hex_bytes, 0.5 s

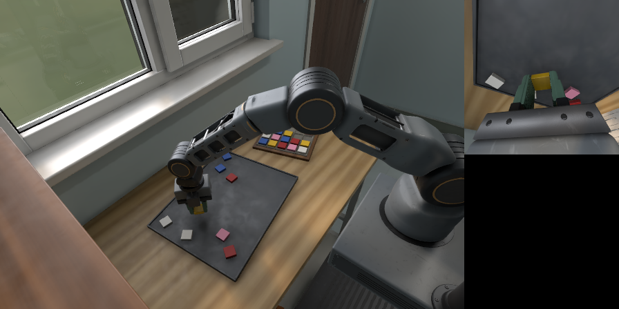R -159 631 481, 0 100 0, 99 0 11, 29. Base. Camera 689, -6 67 74, 100 9 0

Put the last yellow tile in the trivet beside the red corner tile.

C75B847347F67F7989BDA800800800
